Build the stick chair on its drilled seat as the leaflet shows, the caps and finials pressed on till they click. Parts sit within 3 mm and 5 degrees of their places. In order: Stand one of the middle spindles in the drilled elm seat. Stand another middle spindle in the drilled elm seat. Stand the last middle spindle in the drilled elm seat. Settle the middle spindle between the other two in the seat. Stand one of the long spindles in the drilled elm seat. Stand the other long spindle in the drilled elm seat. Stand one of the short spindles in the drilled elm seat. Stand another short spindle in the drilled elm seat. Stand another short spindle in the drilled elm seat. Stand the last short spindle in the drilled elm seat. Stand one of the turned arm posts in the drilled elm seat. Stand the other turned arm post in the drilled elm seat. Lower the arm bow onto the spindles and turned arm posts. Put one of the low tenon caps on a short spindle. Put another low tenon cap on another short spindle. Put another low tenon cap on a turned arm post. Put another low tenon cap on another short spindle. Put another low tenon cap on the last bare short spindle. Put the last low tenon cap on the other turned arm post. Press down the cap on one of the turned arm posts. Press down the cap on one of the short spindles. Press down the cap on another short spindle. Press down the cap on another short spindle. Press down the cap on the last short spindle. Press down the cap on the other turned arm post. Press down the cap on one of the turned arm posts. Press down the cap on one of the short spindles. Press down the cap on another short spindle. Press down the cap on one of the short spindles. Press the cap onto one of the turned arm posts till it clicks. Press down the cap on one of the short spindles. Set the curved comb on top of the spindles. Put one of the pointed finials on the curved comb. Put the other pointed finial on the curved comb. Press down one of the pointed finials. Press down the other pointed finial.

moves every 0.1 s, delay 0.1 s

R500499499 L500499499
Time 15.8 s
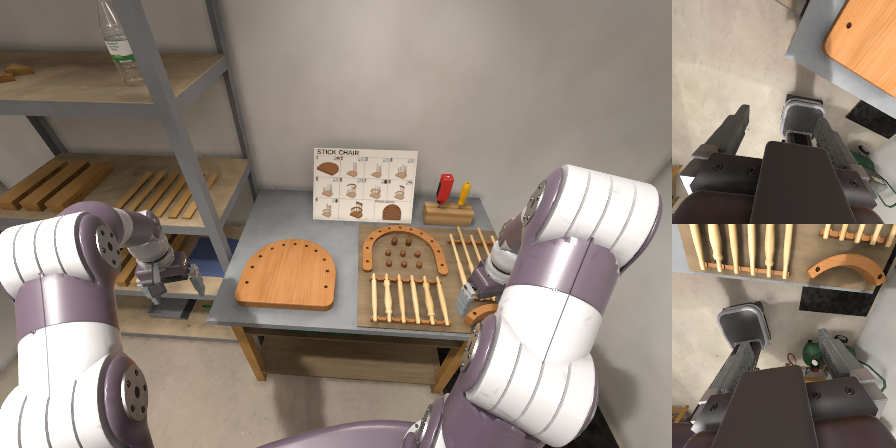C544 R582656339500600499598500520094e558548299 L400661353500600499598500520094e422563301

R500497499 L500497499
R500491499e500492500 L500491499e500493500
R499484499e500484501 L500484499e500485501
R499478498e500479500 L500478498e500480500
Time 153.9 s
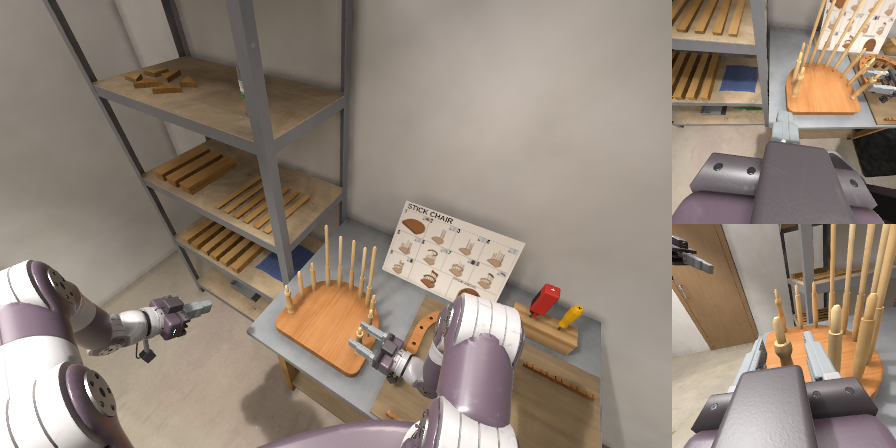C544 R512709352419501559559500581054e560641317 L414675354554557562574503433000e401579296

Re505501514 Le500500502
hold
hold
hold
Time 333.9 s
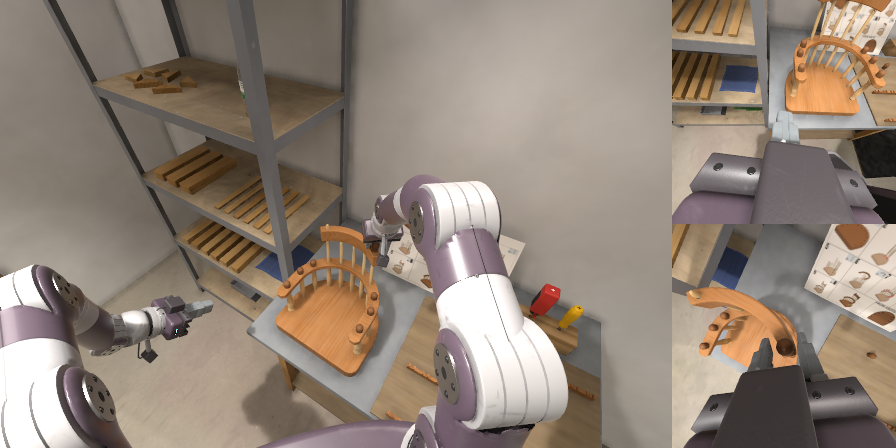C544 R527654390497591542600500508037e533559311 L415675355554557562574503433000e403580295

R526488479500505500500
R536501475500508500500
R543510476500510500500
R546517479500511500500
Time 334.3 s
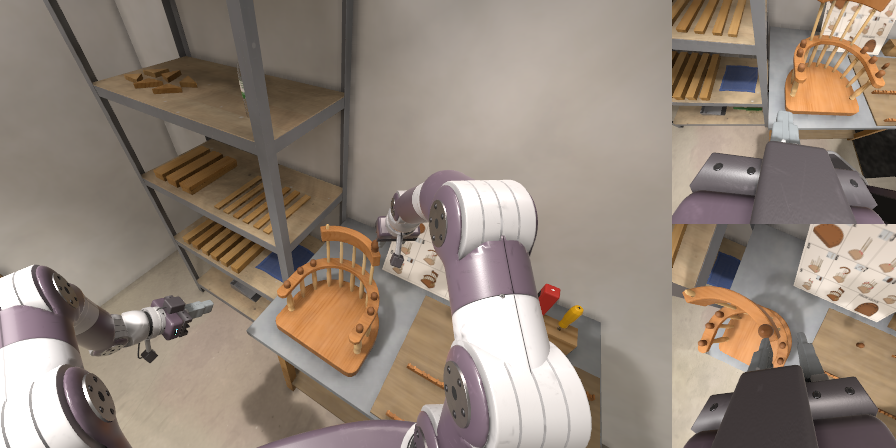C544 R537648383500590543600500500037e537553304 L415675355554557562574503433000e403580295

R547522481499512500500
R546527482499512500500
R544530484500512500500
R543532485500512499500
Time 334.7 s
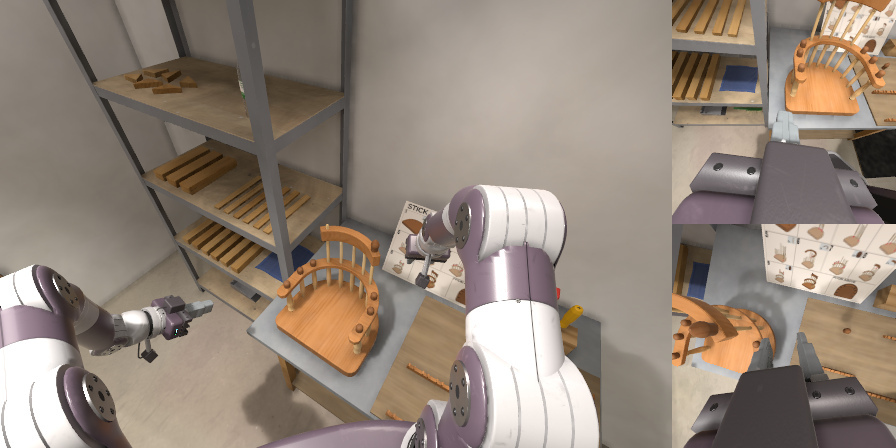C544 R556658374506591542599501483037e544555303 L415675355554557562574503433000e403580295

R541534485500511499500
R540536485500510499500
R540537486500510499500
R539539486500510500500
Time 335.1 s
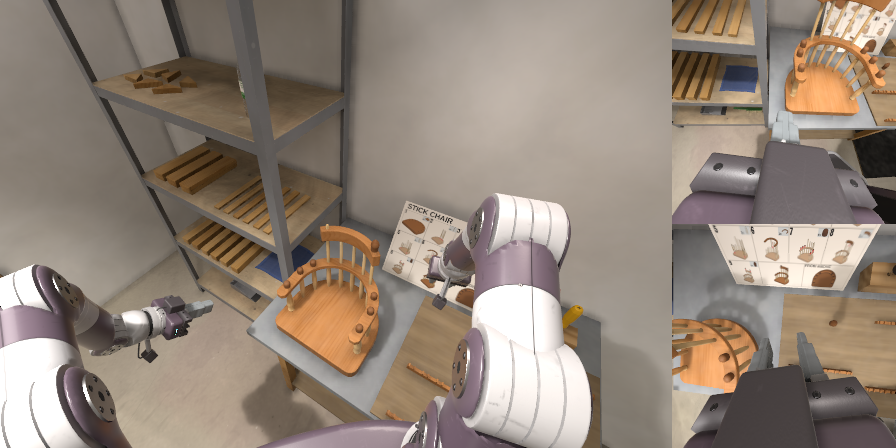C544 R571671369513591540595500469037e552563308 L415675355554557562574503433000e403580295

R538540486501510500500
R536541487501509499500
R534541488500508499500
R533542489500508500500
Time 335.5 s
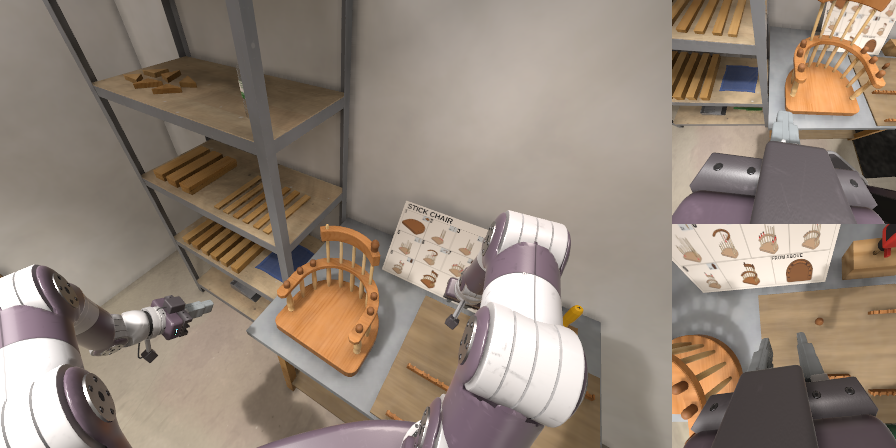C544 R588691364519591537589500454037e563576314 L415675355554557562574503433000e403580295

R531543489501508500500
R530544491501507499500
R529544494500507499500
R527543496500506499500
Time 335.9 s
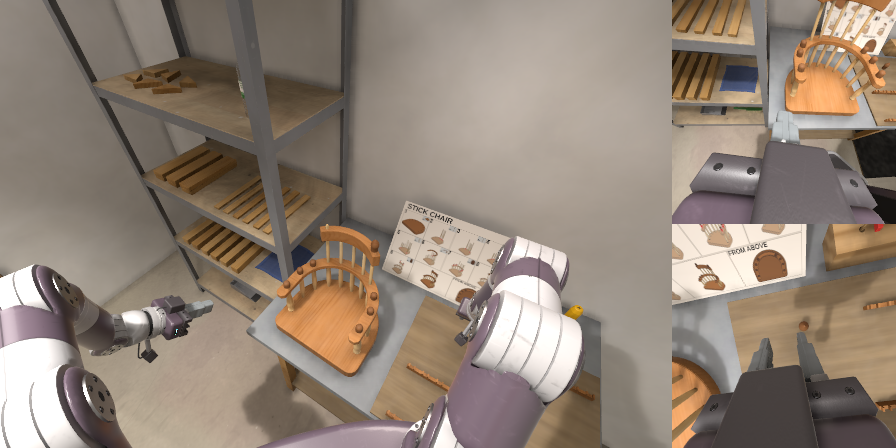C544 R601710360523591535583501444037e573594317 L415675355554557562574503433000e403580295

R523541498501505499500
R516534498
R508523498
R503511498501501499500
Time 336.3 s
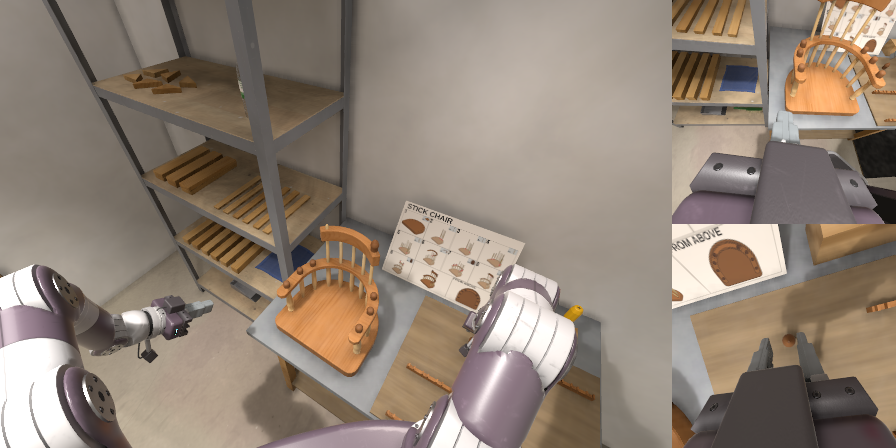C544 R610726359525591533579500439037e579612318 L415675355553557562574503433000e402580295

R501503499
R500500499
R500499499500500500500
R500499499
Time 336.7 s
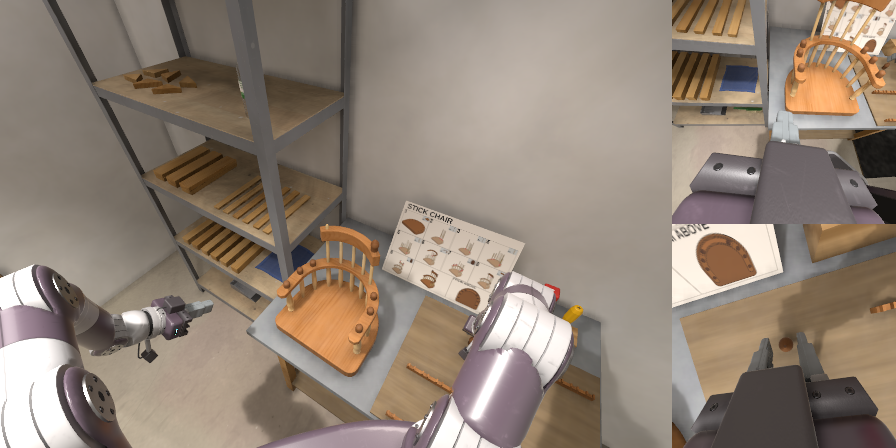C544 R612731359526590533578500438037e580615318 L415675355554557562574503433000e403580295

hold
R500503499
R500509499
R499514499
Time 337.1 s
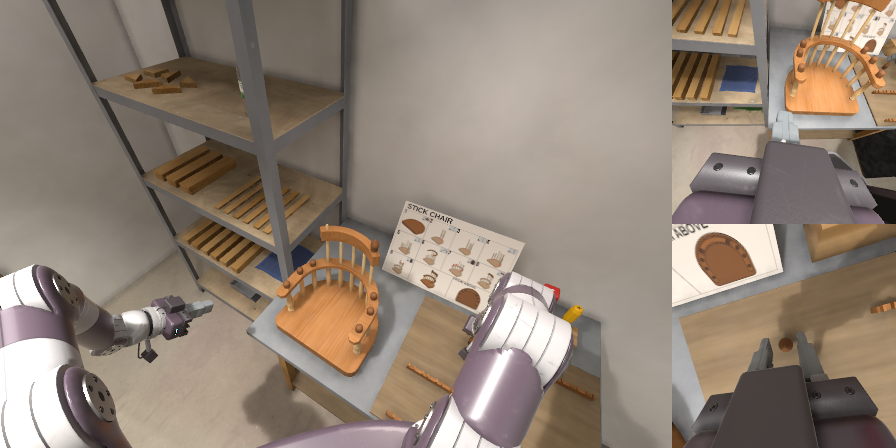C544 R612732359526591533578500438037e580616318 L415675355554557562574503433000e403580295

R499518500
R500517499
R500513499
R499508499
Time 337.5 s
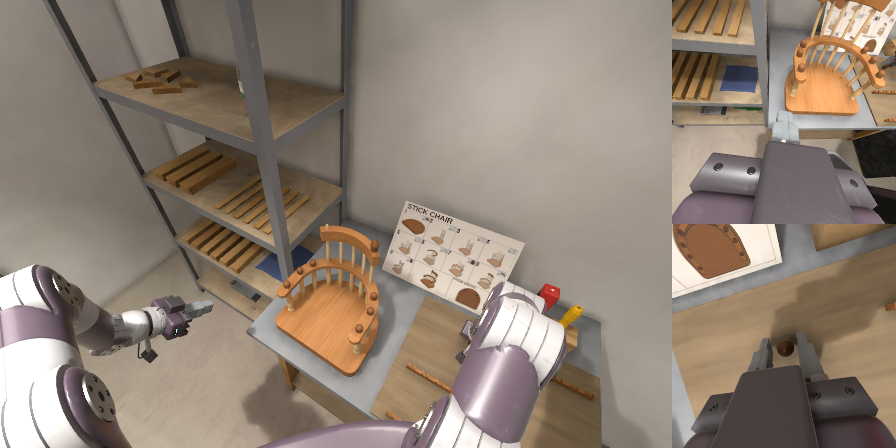C544 R612739359526591533578500438037e580624318 L415675355554557562574503433000e403580295

hold
R500499499
hold
hold
R500498499500500500463
